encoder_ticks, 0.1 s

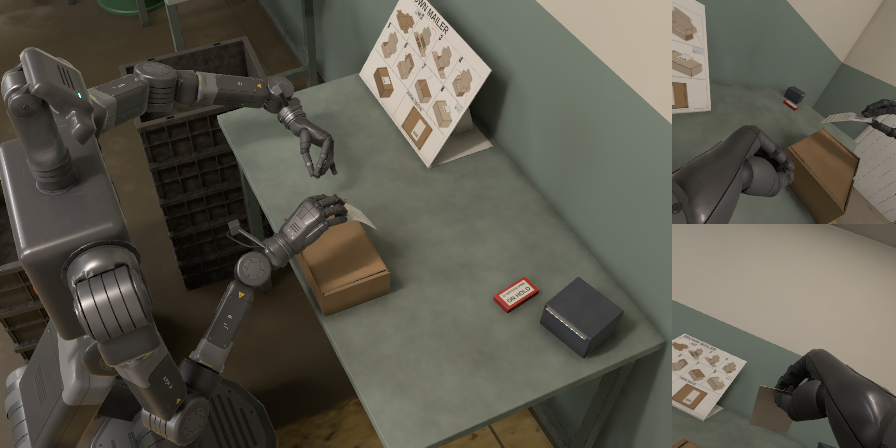R joints 2 7 -35 116 -56 -25 67, 476 -4 219, 84 32 -44, 47 -1 88, 0, tips 15 43 124, 21 53 125, 4 57 124, -13 54 121, -27 52 109. L joints 59 43 -76 52 -29 64 149, 521 205 117, -42 -78 -47, -88 47 0, 0, tips 15 -41 124, 21 -51 126, 4 -50 125, -12 -51 122, -28 -90 109. Torso joints 354. Base. Camera 71 -1004 1415, 25 60 -76, 91 -41 -3
2076,2133,1654,3366,1410,1762,2806,0,15,43,124,21,53,125,4,57,124,-13,54,121,-27,52,109,2716,2536,1184,2634,1723,2777,3749,0,15,-41,124,21,-51,126,4,-50,125,-12,-51,122,-28,-90,109,354,0,0,2048

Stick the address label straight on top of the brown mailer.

2047,2132,1645,3338,1284,1783,2920,0,17,50,121,21,46,123,4,54,123,-13,54,121,-27,52,109,2717,2538,1199,2702,1684,2717,3647,0,15,-44,123,21,-48,125,4,-49,124,-12,-51,122,-27,-90,109,354,0,0,2048
